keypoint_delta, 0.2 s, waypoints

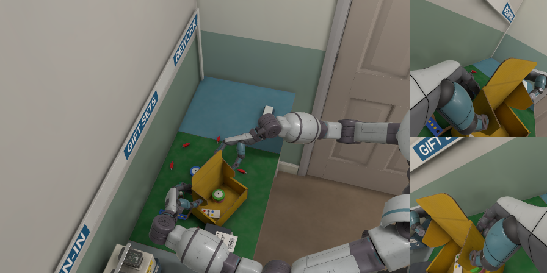R 16 1521 1013, -36 55 -75, -89 3 45, 43, tips 21 28 152, 30 91 154, 6 92 154. L -120 1517 863, 72 56 42, 52 -2 -86, 45, tips 21 -26 153, 29 -90 154, 6 -94 154. Camera 1686, -4 79 61, 100 5 0

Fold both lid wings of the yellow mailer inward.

R497501497513499494488500506t501489502i500504500m500502500 L502500503504501491496501505t500505500i500496501m500500500
